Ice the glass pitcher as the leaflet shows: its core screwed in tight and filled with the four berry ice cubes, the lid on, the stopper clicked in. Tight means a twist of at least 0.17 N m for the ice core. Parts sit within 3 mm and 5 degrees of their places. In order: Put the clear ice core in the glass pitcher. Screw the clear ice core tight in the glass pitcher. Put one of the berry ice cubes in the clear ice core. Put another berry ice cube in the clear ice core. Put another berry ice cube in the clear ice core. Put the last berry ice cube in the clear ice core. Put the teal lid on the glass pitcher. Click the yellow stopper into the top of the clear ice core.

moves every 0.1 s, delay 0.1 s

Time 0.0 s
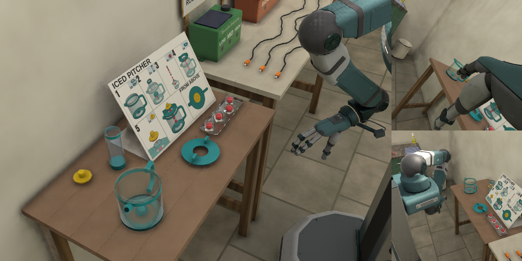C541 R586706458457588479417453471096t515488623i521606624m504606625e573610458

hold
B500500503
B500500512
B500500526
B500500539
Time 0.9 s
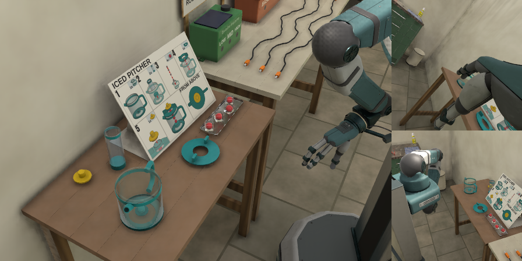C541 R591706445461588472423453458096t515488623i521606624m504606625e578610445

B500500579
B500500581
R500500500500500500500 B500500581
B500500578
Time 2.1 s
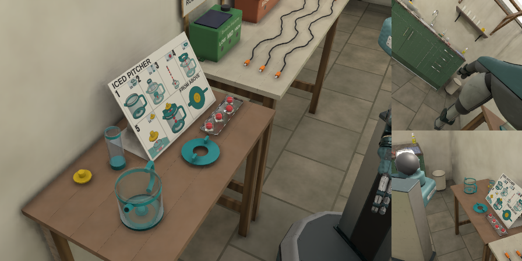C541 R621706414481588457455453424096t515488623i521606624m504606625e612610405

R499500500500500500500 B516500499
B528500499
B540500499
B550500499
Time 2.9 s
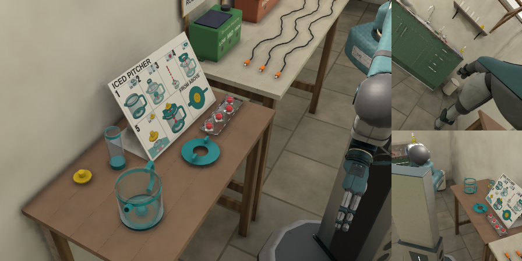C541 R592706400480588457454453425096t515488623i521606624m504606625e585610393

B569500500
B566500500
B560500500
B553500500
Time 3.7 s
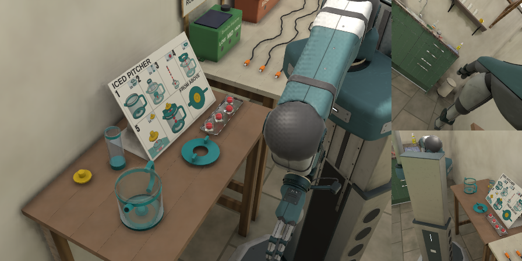C541 R551707381481588457454453424096t515488623i521606624m504606625e543610373

hold
hold
hold
R499500500
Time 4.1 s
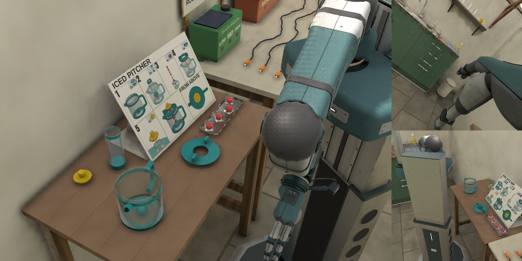C541 R550706381480588457455453425096t515488623i521606624m504606625e541610372

hold
hold
hold
hold
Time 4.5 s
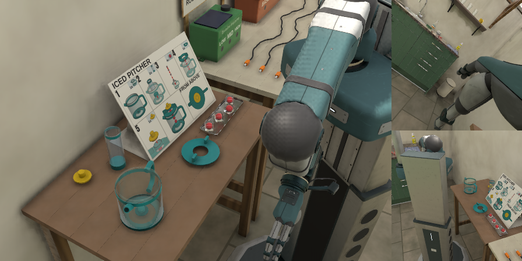C541 R550706381480588457455453425096t515488623i521606624m504606625e541610372

R492500504501503501500t500504501i500496501m500495500
R483499509502506501500t500512501i500488501m500488500
R472499517504511502500t500510501i500486501m500488500
R463499523506514503500t500507501i500495500m500501500
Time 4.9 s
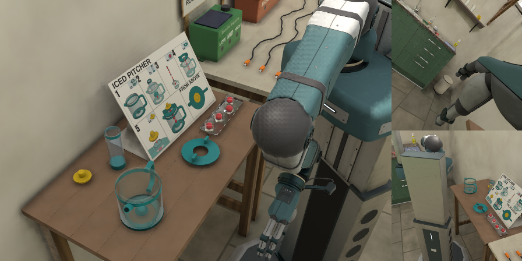C541 R546706383477589460450454426086t515496625i521596626m504598625e537610374

R457499529507517503500t500511501i500495501m500497500
R456499534508518503500t500504500i500498500m500495500
R457498537509518502500m500495500
R458497538509518501500i500502500m500499500
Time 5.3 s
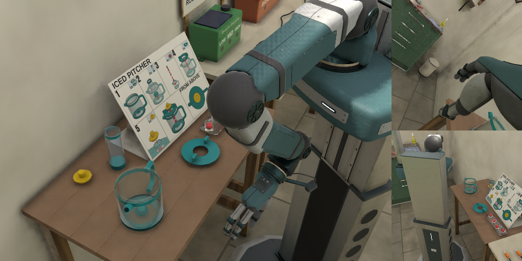C541 R528706396465591476436459436072t515505625i521590626m504593625e519605388

R458496539508517501500t501516499i500491500m500494499
R457496540508517501500t500499500i500501500m500499500
R457496541509516500500t500510500i500493500m500495500
R457496541509514499500t499492499i500504499m500501500
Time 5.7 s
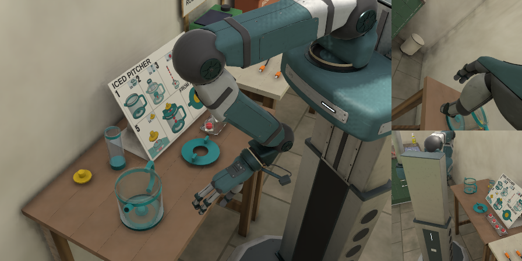C541 R511705412461592496422465449065t516509625i521588626m504590625e503597408

R458496541508513498500t500494499m500501500
R458496541508512498500
R457495541508510497500t500497500
R457495541508509497500
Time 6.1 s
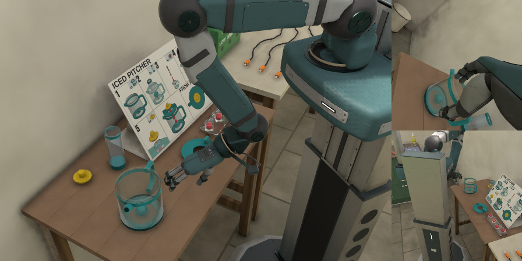C541 R493703429465593513413472460071t515504624i521590625m504590625e497584429

R457495541507508497500
R457496541507507496500
R457496541507505496500
R458496541507504496500
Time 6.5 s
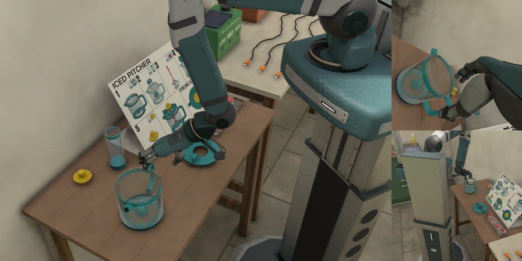C541 R475702446472592526408481467072t515503624i521590625m504590625e497572445

R457496541506504496500
R457496541506503495500
R457497541506502495500
R458497541506502495500
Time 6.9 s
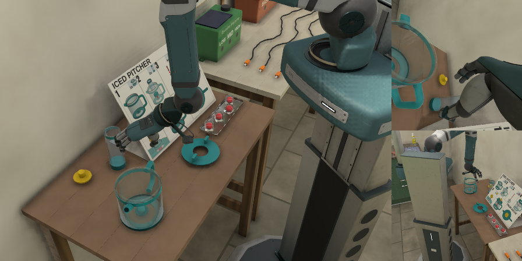C541 R458700463479591535405490470072t515503624i521590625m504590625e499566455

R460499539505501495500
R462500535504500496500
R471502527503500497500
R481503518502500498500
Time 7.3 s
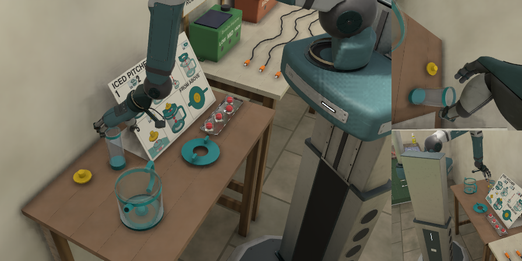C541 R442700479486590542404498471072t515503624i521590625m504590625e500567463

R491502509
hold
hold
hold
